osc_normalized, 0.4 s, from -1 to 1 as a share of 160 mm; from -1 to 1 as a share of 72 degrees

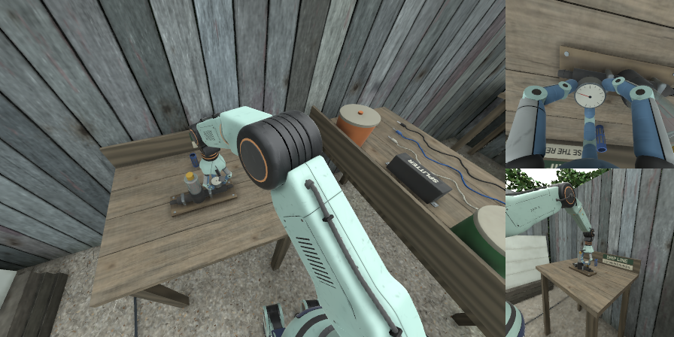R 517 305 96, 0 1 -100, 10 99 0, 42, tips 0 -29 146, 26 14 146, -25 14 146. Base. Camera 50 202 700, 65 -7 -76, -10 -99 0

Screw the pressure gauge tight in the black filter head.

[0.001, 0.003, 0.000, -0.001, 0.001, -0.124, 0.29, 0.000, -0.082, 0.014, 0.101, 0.045, 0.027, -0.098, 0.053, 0.027, 0.000, 0.000, 0.000]
